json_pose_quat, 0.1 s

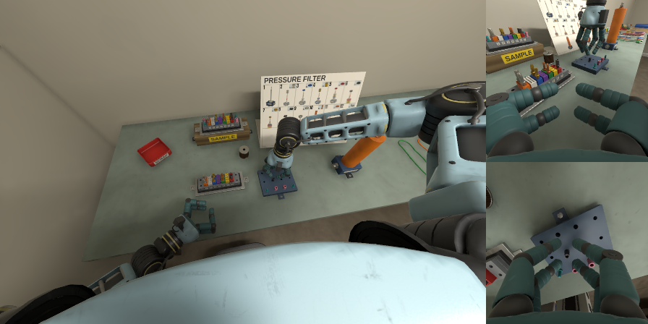R 393 -195 61, -1 0 -100, -43 -90 0, 14, tips 19 -15 131, 19 15 131, -19 16 131, -19 -15 131. L 299 63 75, 61 -76 -22, -78 -63 0, 20, tips 19 18 109, 19 -18 109, -19 -18 109, -19 18 109. Base. Head -11 58. Camera 120 -13 623, 52 -10 -85, -19 -98 0
{"right": {"position": [0.393, -0.195, 0.061], "rotation": [0.000, 0.975, -0.220, -0.004], "gripper": 0.014, "thumb": [0.019, -0.015, 0.131], "index": [0.019, 0.015, 0.131], "middle": [-0.019, 0.016, 0.131], "ring": [-0.019, -0.015, 0.131]}, "left": {"position": [0.299, 0.063, 0.075], "rotation": [0.271, 0.703, -0.338, 0.565], "gripper": 0.020, "thumb": [0.019, 0.018, 0.109], "index": [0.019, -0.018, 0.109], "middle": [-0.019, -0.018, 0.109], "ring": [-0.019, 0.018, 0.109]}, "base": [0.000, 0.000, 0.000], "head": [-0.190, 1.016]}

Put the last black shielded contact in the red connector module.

{"right": {"position": [0.394, -0.195, 0.055]}, "left": {"position": [0.299, 0.062, 0.075], "ring": [-0.019, 0.018, 0.108]}}
